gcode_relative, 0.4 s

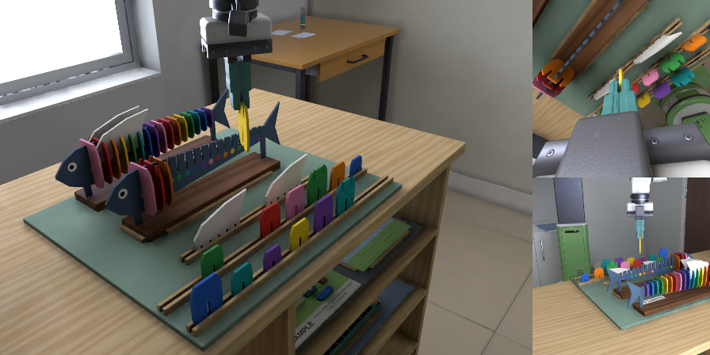R 697 303 999, -1 0 -100, -19 -98 0, 3. Camera 25 604 1259, 78 -40 -48, -47 -88 -2

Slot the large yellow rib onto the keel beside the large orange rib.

G91 G1 X29.5 Y73.3 Z-0.1 A-0.2 B0.1 C16.1 S0.2
